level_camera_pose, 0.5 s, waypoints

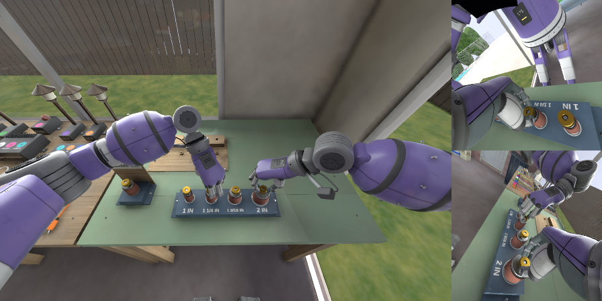R 120 431 229, 0 100 0, -95 0 32, 17, tips 15 31 124, 24 64 125, 6 63 124, -10 41 57. L -49 431 227, 1 100 0, -60 0 80, 17, tips 16 -32 123, 23 -64 125, 6 -63 125, -10 -42 56. Base. Head 0 48. Camera 528, 0 74 67, 100 0 0
R530608307500600500405500532017t500500500i500500500m500500500r500500500 L488608307501600500440500580017t500500500i500500500m500500500r500500500 B500500500 E500500

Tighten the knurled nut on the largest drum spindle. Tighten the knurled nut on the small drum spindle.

R530608307500600500415500552017t500499500m500501500 L488608307500600500459500591016t500501500i500499500m500499500
